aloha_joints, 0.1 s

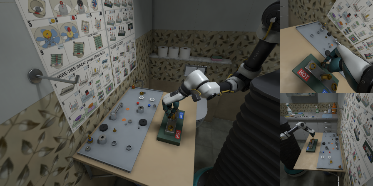R joints -18 14 122 -10 -74 39, 339 -331 143, 0 0 -100, 85 -52 0, 0, tips 15 39 125, 16 54 126, 6 44 66, -10 41 59, -22 40 54. Torso joints 455. Base. Camera 689 111 638, -33 -77 -55, -91 42 -3
[-0.309, 0.246, 2.131, -0.171, -1.298, 0.689, 0.00, 0.015, 0.039, 0.125, 0.016, 0.054, 0.126, 0.006, 0.044, 0.066, -0.010, 0.041, 0.059, -0.022, 0.040, 0.054, 0.455, 0.000, 0.000, 0.000]

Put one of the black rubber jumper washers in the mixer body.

[-0.294, 0.152, 2.138, -0.219, -1.299, 0.607, 0.00, 0.015, 0.046, 0.123, 0.017, 0.047, 0.124, 0.006, 0.044, 0.067, -0.010, 0.041, 0.060, -0.021, 0.040, 0.054, 0.455, 0.000, 0.000, 0.000]
